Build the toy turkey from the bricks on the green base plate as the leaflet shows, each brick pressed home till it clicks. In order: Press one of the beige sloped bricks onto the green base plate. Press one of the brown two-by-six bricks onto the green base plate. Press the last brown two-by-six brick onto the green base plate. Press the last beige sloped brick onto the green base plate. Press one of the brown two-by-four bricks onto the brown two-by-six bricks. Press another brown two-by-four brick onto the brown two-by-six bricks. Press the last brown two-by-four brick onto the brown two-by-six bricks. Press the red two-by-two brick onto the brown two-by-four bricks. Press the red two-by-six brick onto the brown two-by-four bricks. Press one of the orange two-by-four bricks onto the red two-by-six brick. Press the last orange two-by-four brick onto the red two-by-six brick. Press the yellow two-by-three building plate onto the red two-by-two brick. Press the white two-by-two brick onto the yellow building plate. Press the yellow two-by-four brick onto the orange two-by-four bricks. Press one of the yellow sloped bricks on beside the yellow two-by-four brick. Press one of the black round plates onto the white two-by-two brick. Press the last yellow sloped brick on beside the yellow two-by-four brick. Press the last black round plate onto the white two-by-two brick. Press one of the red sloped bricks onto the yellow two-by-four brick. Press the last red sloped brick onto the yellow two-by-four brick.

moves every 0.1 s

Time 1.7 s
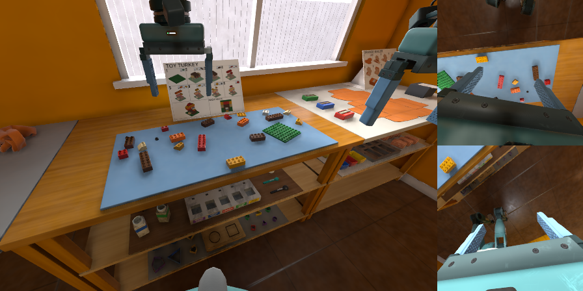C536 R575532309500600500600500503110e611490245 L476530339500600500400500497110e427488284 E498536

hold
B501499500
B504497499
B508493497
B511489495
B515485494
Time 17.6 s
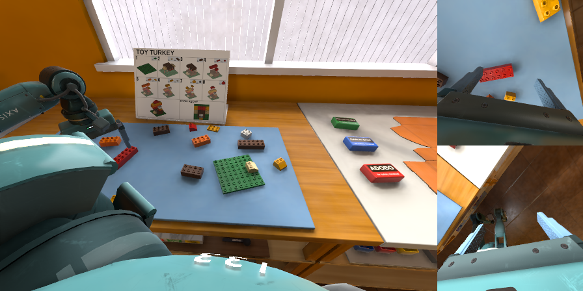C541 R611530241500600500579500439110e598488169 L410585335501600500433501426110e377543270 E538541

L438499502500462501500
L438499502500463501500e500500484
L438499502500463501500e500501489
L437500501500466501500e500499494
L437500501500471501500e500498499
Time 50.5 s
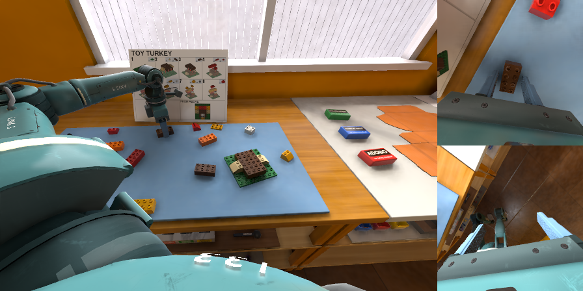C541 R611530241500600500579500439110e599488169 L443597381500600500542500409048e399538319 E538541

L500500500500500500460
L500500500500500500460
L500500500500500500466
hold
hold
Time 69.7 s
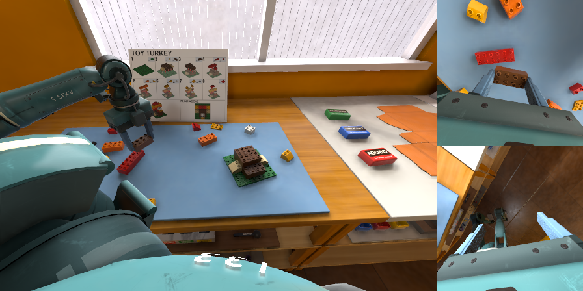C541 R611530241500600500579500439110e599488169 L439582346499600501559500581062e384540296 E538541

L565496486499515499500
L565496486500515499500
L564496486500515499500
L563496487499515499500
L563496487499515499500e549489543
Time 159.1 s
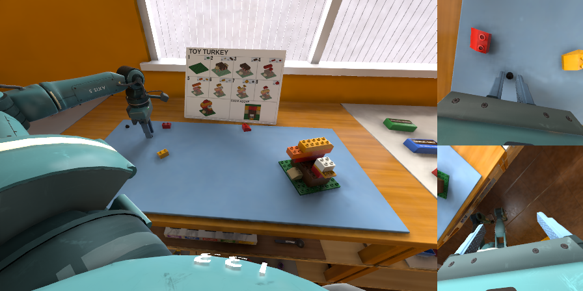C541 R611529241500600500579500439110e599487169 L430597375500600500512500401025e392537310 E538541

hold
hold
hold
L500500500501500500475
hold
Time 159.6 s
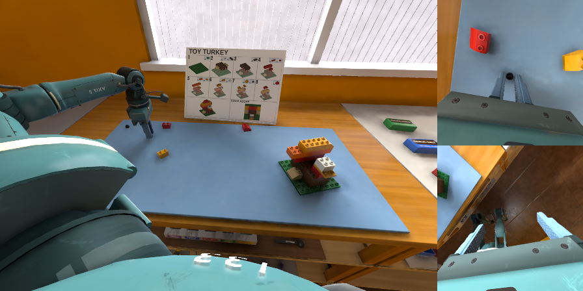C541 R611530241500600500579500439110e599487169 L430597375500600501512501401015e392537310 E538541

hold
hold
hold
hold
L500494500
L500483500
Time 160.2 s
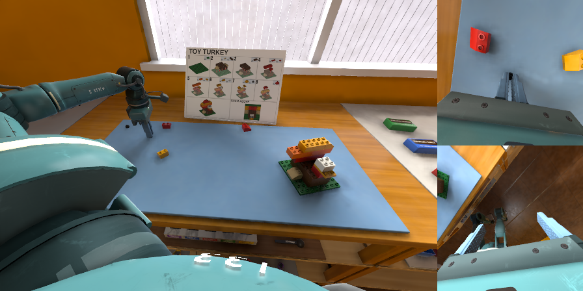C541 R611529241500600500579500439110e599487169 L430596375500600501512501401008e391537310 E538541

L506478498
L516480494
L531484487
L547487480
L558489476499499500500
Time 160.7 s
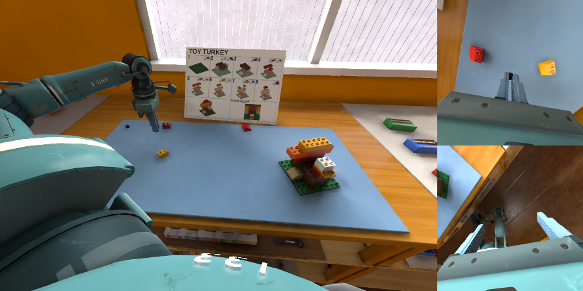C541 R611529241500600500579500439110e599487169 L442586370500600501512501401008e393537312 E538541

L561491475
Re500500500 L562491475500499500500e523498525
L562490474500498500500
L562489474
L562492474499498499500
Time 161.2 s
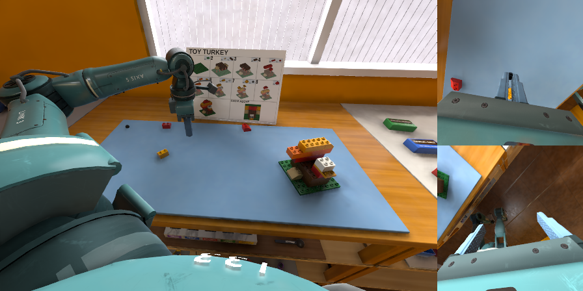C541 R611530241500600500579500439110e599487169 L475581356499600501515501401008e407536326 E538541

L562492475
L562491474500499499500
L562491474500499500500e553491523
L561490475500498500500e557490519
L562490475e558489514
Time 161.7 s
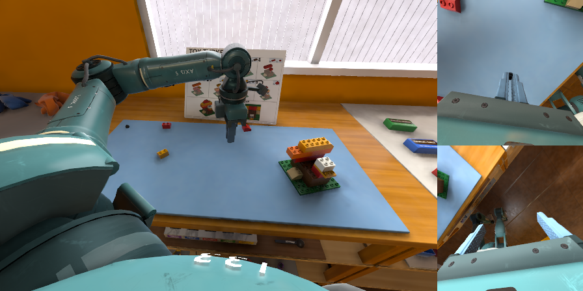C541 R611529241500600500579500439110e599487169 L509576342499600500518501402008e434532339 E538541

L562491474500499499500
L562490474500498499500
L561490474
L561491475500499499500
L562491475500499499500
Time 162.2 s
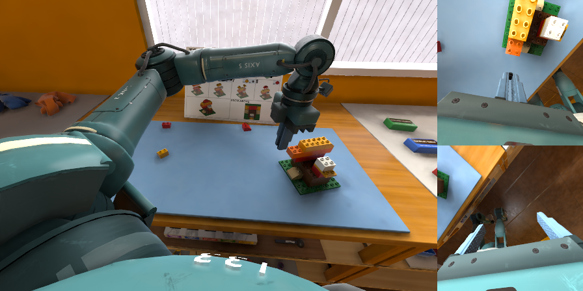C541 R611529241500600500579500439110e598487169 L542570328499600500520500402008e468527340 E538541

L558492477
L549495480
L535501486
L520506493
L509507498
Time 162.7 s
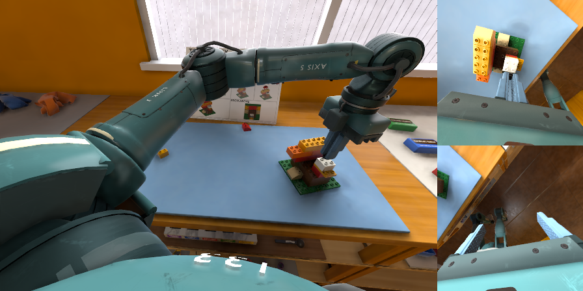C541 R611529241500600500579500439110e598487169 L564569319500600500521500402008e491526332 E538541

hold
L500501500
hold
hold
hold
L500504499
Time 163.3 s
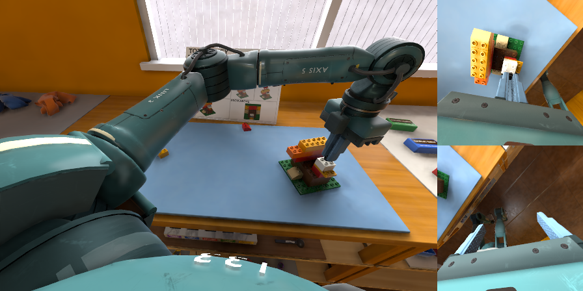C541 R611529241500600500579500439110e598487169 L565570319500600500521500402008e491526332 E538541

L501508497
L501508498
L501505499
L501502501
L501502502
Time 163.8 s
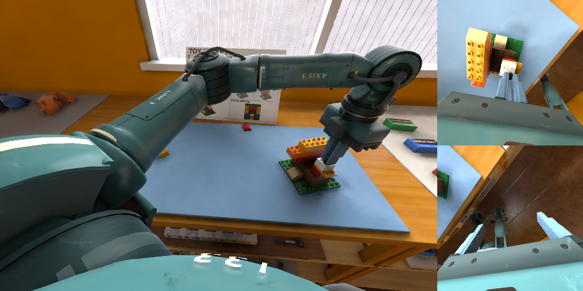C541 R611529241500600500579500439110e599487169 L565573318500600500521500402008e492527332 E538541

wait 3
L500503501
hold
hold
L500501501
L500499501
L500499500
hold
L500501499
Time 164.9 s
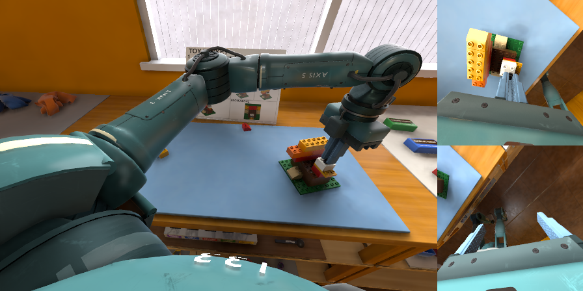C541 R611529241500600500579500439110e598487169 L566573318500600500521500402008e492527332 E538541

L500502499
L499502499
hold
hold
L502501500
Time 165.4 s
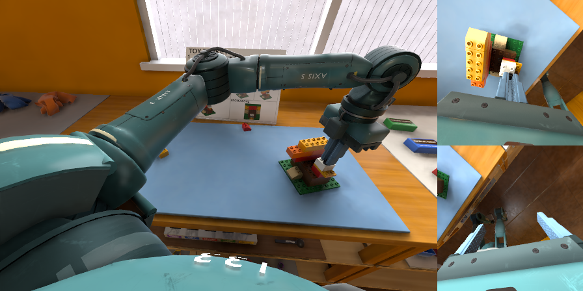C541 R611529241500600500579500439110e598487169 L565573318500600500521500402008e492528332 E538541

L501501501
L500501502
L499501501
hold
hold
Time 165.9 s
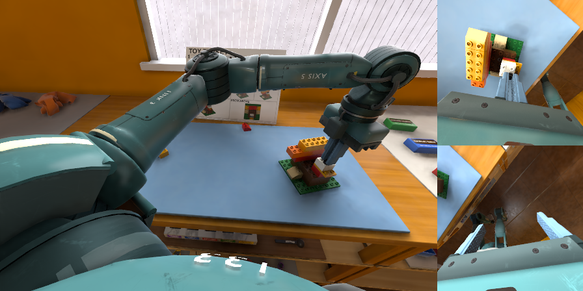C541 R611529241500600500579500439110e598487169 L566573318500600500521500402008e492528332 E538541

hold
hold
L500504499
L500507499
hold
hold
L500502500
L500501500
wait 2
L500500500500500500540
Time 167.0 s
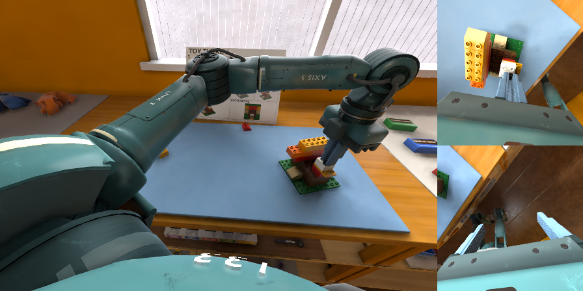C541 R611529241500600500579500439110e598487169 L566574318500600500521500402008e492528332 E538541

hold
hold
hold
hold
L500500500
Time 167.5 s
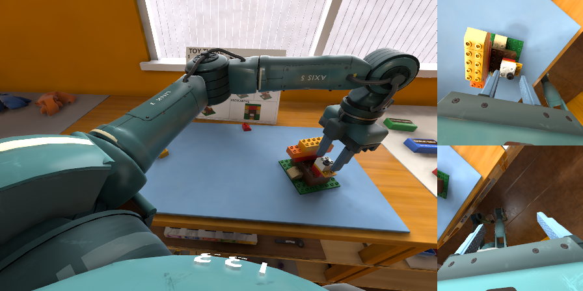C541 R611529241500600500579500439110e598487169 L565574318500600500521500402047e492528332 E538541

hold
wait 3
L500494500
L500484500
L496480501
L488485503
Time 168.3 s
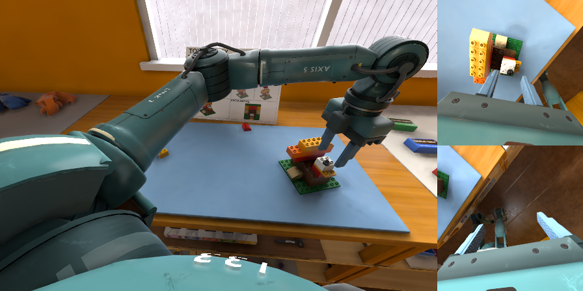C541 R611529241500600500579500439110e598487169 L565569318500600500521500402048e491525332 E538541

L473493507500502500500
L457501511500506500500
L445506515500511501500
L441509516500515501500
L439510516499518501500
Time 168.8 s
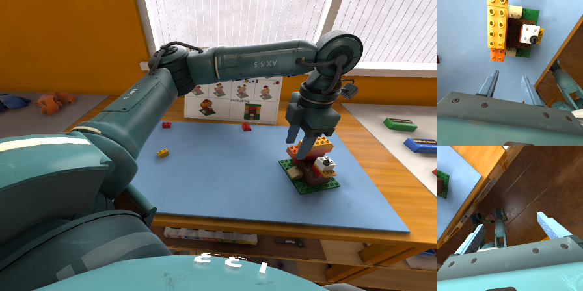C541 R611529241500600500579500439110e598487169 L542569324500600501506501400048e469527340 E538541

L439510516499519500500e436509507
L439511516500519500500e436507501
L439511516500519501500
L439510516500519501500
L439510516500519501500
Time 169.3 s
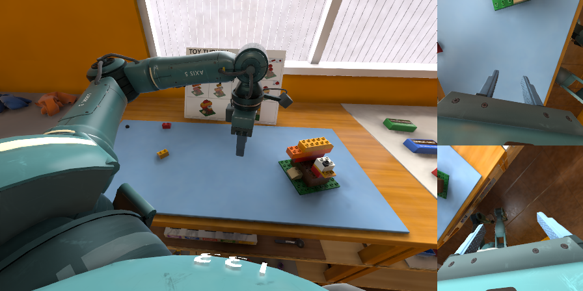C541 R611530241500600500579500439110e599488169 L509575333501600501472501404048e435533339 E538541

L439510516500519501500
L439510516500519501500
L439510517500518501500
L440510516500518501500
L440510516499518501500
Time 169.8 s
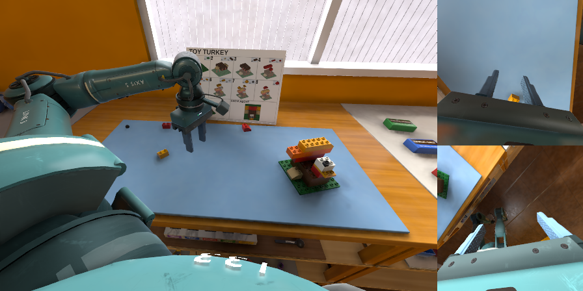C541 R611530241500600500579500439110e599488169 L477581342500600501441501419048e404537323 E538541

L440510516500517501500
L445511515500514500500
L454511512500509500500
L467511509500504501500e486502480
L482511505e493502490
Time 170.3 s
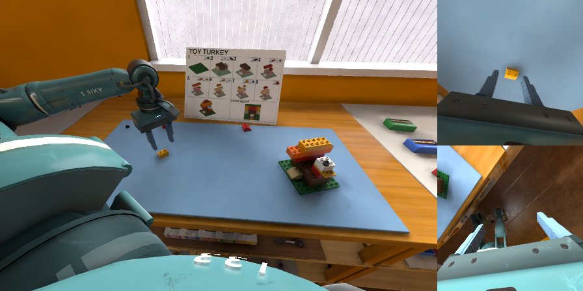C541 R611529241500600500579500439110e599487169 L450586349500600500426500433048e389537305 E538541

L493509502e497501497
Le499500500
L500501500
hold
hold
hold
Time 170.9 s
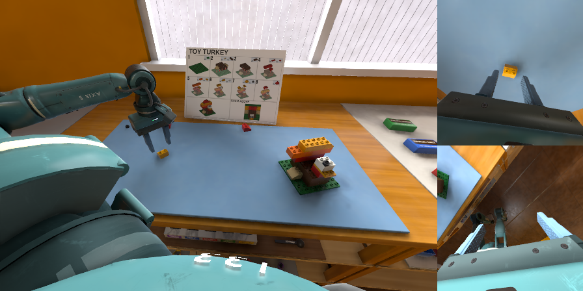C541 R611530241500600500579500439110e599487169 L448589349500600500425500433048e388537304 E538541

L500507501500501500500
L499514502500502500500
L499517501500502500500
L500515500
L500511500
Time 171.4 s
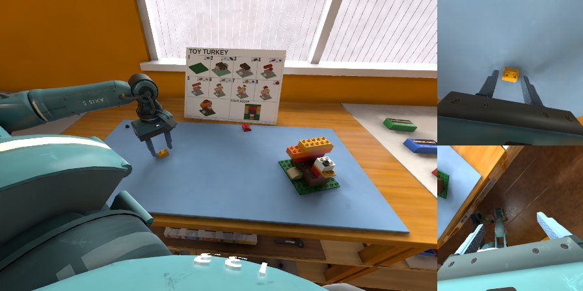C541 R611530241500600500579500439110e599487169 L448595350500600500424500435048e388537304 E538541

L500506500
L500503500
hold
L500500500
hold
L500499500500500500460
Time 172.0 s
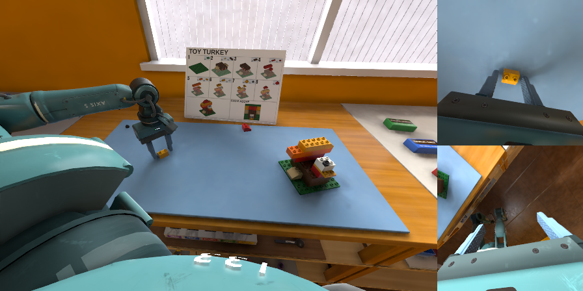C541 R611530241500600500579500439110e599487169 L448597350500600500424500435048e388537304 E538541

L500500500500500500460
L500500500500500500460
L500500500500500500463
hold
hold
L500498500
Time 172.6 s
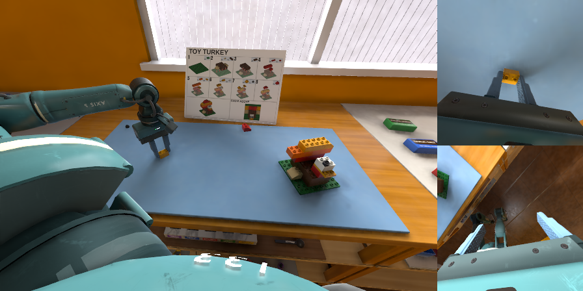C541 R611530241500600500579500439110e599487169 L448597350500600500424500435030e388537304 E538541

L500489500
L501479500
L507475499
L515476498500499500500
L532480495500494500500
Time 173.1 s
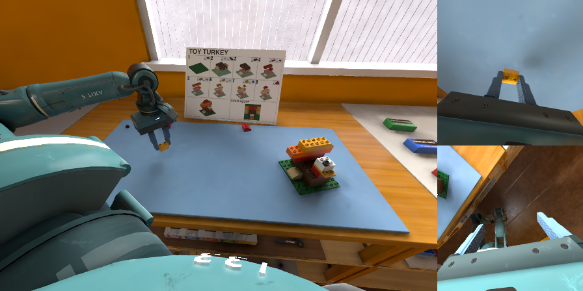C541 R611529241500600500579500439110e599487169 L451587349500600501424500435030e389537306 E538541

L549484493499489500500
L558488491499484500500
L560490491500481500500
Re500500500 L561491490500479500500e545495538
L561492490500478499500
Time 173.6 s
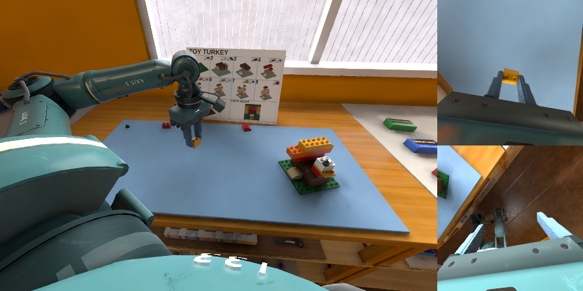C541 R611529241500600500579500439110e599487169 L481580345499600500447499415030e409536327 E538541

L561491491501478499500
L561491491500478499500
L561491491500478499500
L561492490500478500500
L561492490500478500500
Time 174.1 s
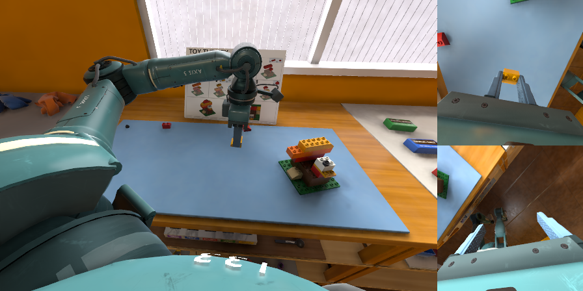C541 R611529241500600500579500439110e599487169 L514575339499600500485500401030e440533340 E538541

L560492491501479499500e558490505
L560492492501480499500e558487499
L558492492501482499500e556490495
L550495493500487499500
L539499494500493499500
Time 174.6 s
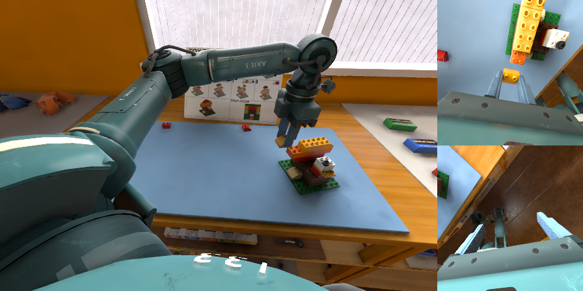C541 R611530242500600500579500439110e598487169 L544571334500600500518500402030e470529340 E538541

L523505497
L511507499
L503505501
L501502501
hold
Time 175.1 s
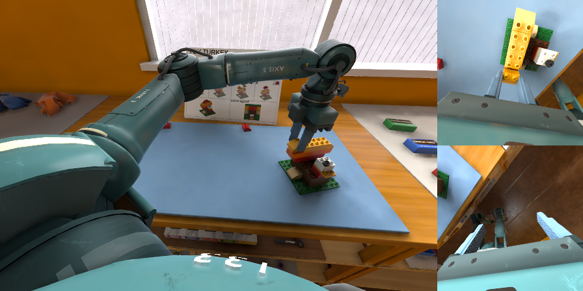C541 R611530241500600500579500439110e599487169 L551573334500600500520500402030e476529338 E538541

hold
hold
L502503500
L504505501500499501500
L503506501
L501504500
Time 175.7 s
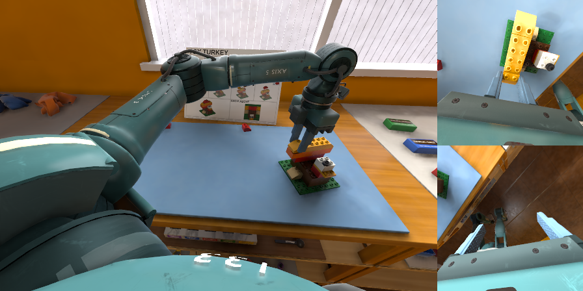C541 R611530241500600500579500439110e599488169 L552575334499600500521500402030e478530338 E538541

L501503501
L501504502
L501509502
L500513501
L500513501
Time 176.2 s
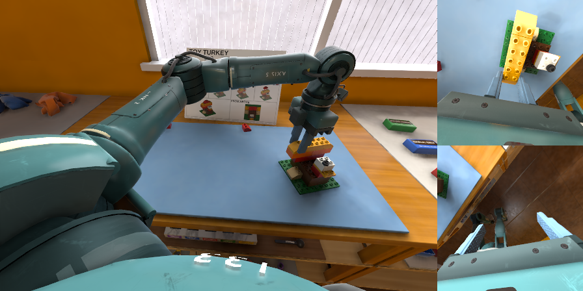C541 R611530242500600500579500439110e599488169 L553576335500600500521500402030e478531338 E538541

L500511501
L500507501
L500502501
hold
L500502500
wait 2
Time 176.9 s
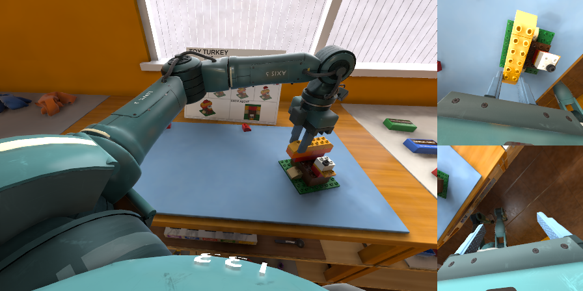C541 R611530241500600500579500439110e599488169 L553576334500600500521500402030e478531338 E538541

L500502500500500500513
L500500500
L500490500
L499479500
L494475502
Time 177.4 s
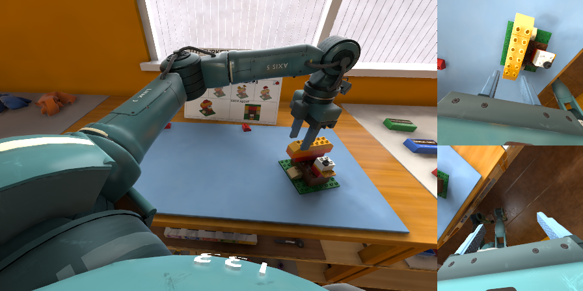C541 R611530241500600500579500439110e599487169 L552570334500600500521500402043e478529338 E538541

L485479506
L468488512
L453497518500501500500
L444504522
L441508522
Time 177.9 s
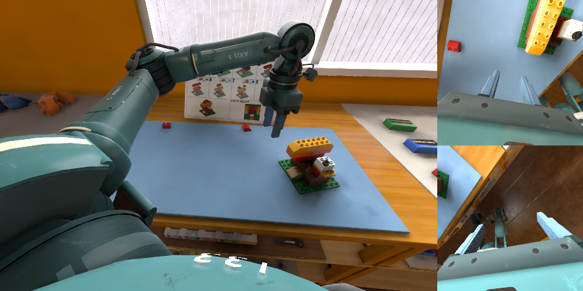C541 R611530241500600500579500439110e599487169 L530567343500600500520500402043e460528341 E538541

L441509522500501500500
L441508522
L441508522500501501500
L441508522500501501500
L441508522
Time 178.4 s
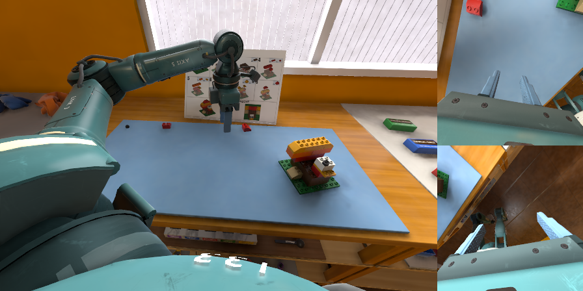C541 R611530241500600500579500439110e599488169 L498572355500600501518501402043e430533338 E538541

L441508522499501500500
L441508523
L441508523500501501500
L441508522500502501500
L441508522
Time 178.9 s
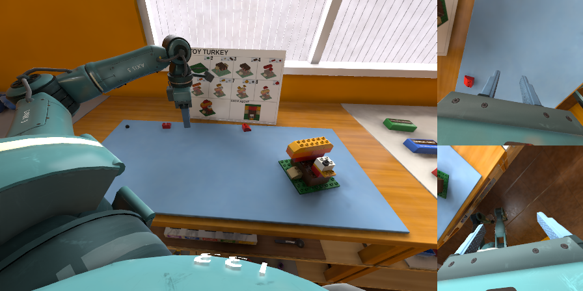C541 R611530241500600500579500439110e599488169 L467576367500600500516499401043e407536326 E538541

L440508523
L441508522501501500500
L441508522
L441508522500501501500
L441508522500501501500
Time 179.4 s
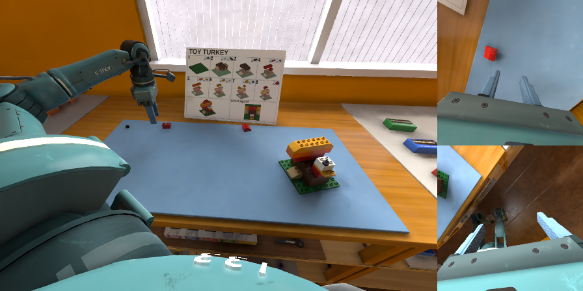C541 R611530241500600500579500439110e599488169 L435580379500600500514500401043e396537316 E538541

L441508522500501501500
L441508523
L443509522501501500500
L450509519
L458510516500501501500
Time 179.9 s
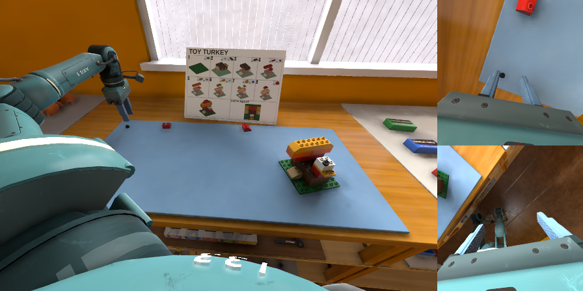C541 R611530241500600500579500439110e599488169 L405585390501600500513500401043e395537315 E538541

L474511511
L489511506
L497506502
L500502501
hold
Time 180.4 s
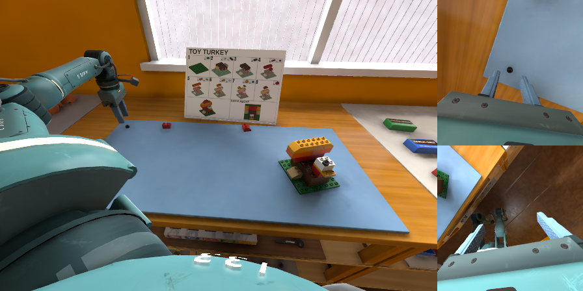C541 R611530241500600500579500439110e599488169 L400589392500600500512500401043e397538317 E538541

hold
hold
L501510500500500500482
L502519501
L502519501
L501513501
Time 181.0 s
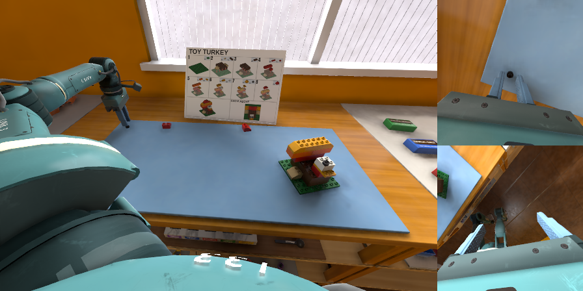C541 R611530241500600500579500439110e599487169 L401595392500600500512500401025e397538317 E538541

L500508500
L500505500
L500503500
hold
hold
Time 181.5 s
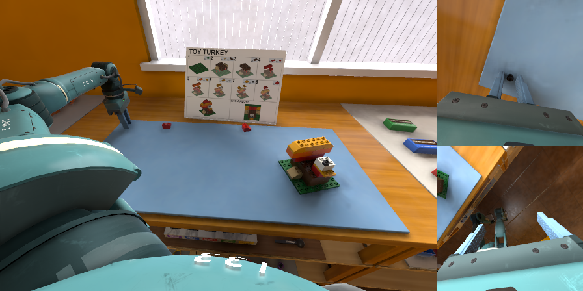C541 R611530241500600500579500439110e599487169 L401597392500600500512500401025e398538317 E538541

hold
L500500500501500500475
hold
hold
hold
hold
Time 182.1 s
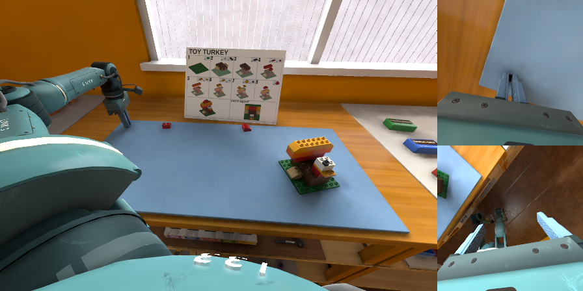C541 R611530241500600500579500439110e599487169 L401597392500600501512501401008e397538317 E538541

hold
L500494500
L500483500
L506478497
L517479493
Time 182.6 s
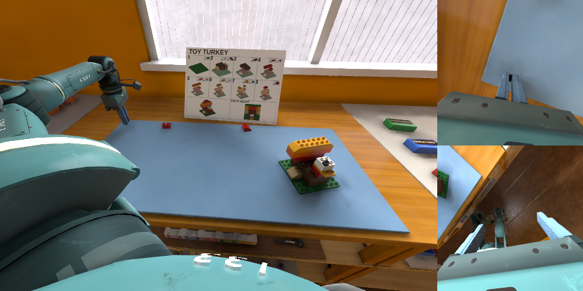C541 R611530241500600500579500439110e599487169 L402592392500600501512501401007e397538316 E538541

L532484487
L549487480
L559489475499499499500
L563489473
L563490474499499499500
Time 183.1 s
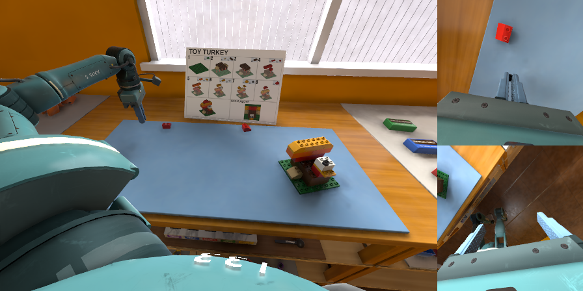C541 R611530241500600500579500439110e599487169 L427584381500600501513501401007e394537313 E538541

L563490474
L564491474500499500500
L563490473
L563490473499499499500
Re500500500 L563490474499499499500e527500524
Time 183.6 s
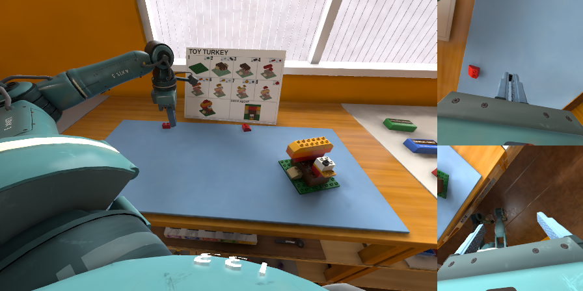C541 R611530241500600500579500439110e599487169 L460579367500600501515501401007e402538321 E538541

L563491474e532498526
L562490474500499500500e537499527
L562490474499498499500e542500527
L562490474e547498524
L562490474500499500500e552496521
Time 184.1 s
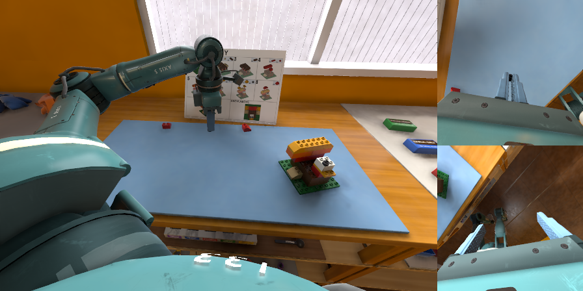C541 R611530241500600500579500439110e599488169 L494573353500600500517500401007e423538335 E538541

L563490474500499500500e555494518
L563490474e556487513
L562490474500499499500e557483508
L561489474
L562490474500499499500e560484498
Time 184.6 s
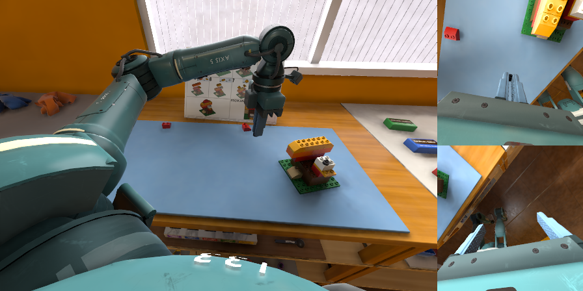C541 R611529241500600500579500439110e598487169 L527567339500600500519500402007e454531342 E538541

L563491474e559481492
L562490475500499499500e560482486
L561491475
L561493475501499499500
L553502478
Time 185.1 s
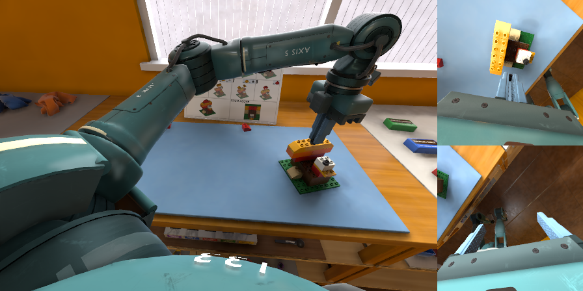C541 R611529241500600500579500439110e598487169 L560563325500600500520500402007e487523333 E538541

L539514484
L523521492
L510521498
L502515500
hold
